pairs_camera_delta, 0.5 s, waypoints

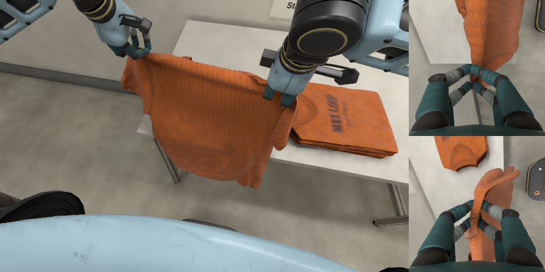R 162 -104 410, 16 10 98, -34 94 -5, 0, tips 18 -7 132, 19 10 131, -19 3 130, -19 -13 130. L -165 -217 473, 16 11 98, -34 94 -5, 0, tips 19 -5 128, 19 -15 129, -19 -16 130, -19 -1 129. Base. Head 12 60. Camera 1414, 0 -49 -87

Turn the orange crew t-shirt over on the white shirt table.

R: position x=-1 y=+2 z=-3 rotation rx=+0.1 ry=+0.1 rz=-0.1 grip=-1 thumb thumb_x=+0 thumb_y=+24 thumb_z=-14 index index_x=+0 index_y=-33 index_z=-21 middle middle_x=+0 middle_y=-28 middle_z=-20 ring ring_x=+0 ring_y=+29 ring_z=-17 | L: position x=-2 y=+2 z=-3 rotation rx=+0.2 ry=+0.0 rz=+0.0 thumb thumb_x=+0 thumb_y=-15 thumb_z=-10 index index_x=+0 index_y=+25 index_z=-13 middle middle_x=+0 middle_y=+28 middle_z=-15 ring ring_x=+0 ring_y=-25 ring_z=-18 | base forward=+102 left=-15 turn_left=+0.0 | head pan=-0.1 tilt=+0.0
